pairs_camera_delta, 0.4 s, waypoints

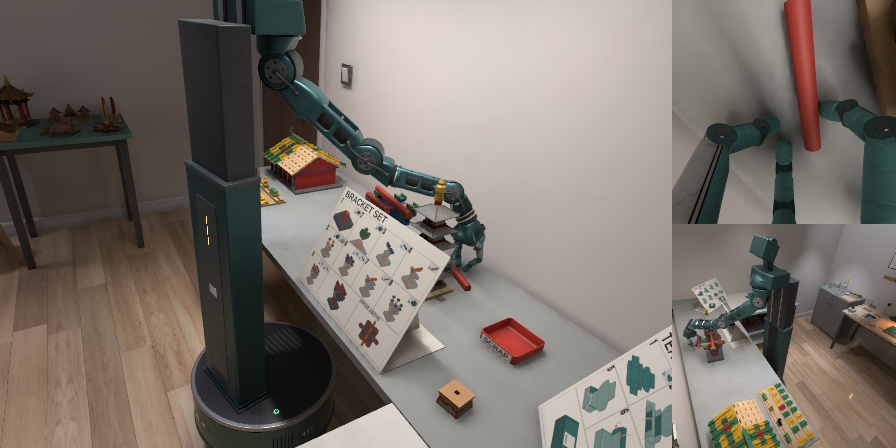R 387 130 1357, -5 89 45, -88 -25 39, 39, tips 0 -14 152, 41 24 153, -19 11 154. Base. Camera 729, 5 -89 -45

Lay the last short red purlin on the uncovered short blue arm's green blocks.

position x=+0 y=+0 z=+0 rotation rx=+0.0 ry=+0.3 rz=+0.0 grip=-5 thumb thumb_x=+0 thumb_y=+0 thumb_z=+1 index index_x=-1 index_y=+0 index_z=-1 middle middle_x=+7 middle_y=-4 middle_z=-1 | base forward=+0 left=+0 turn_left=+0.0
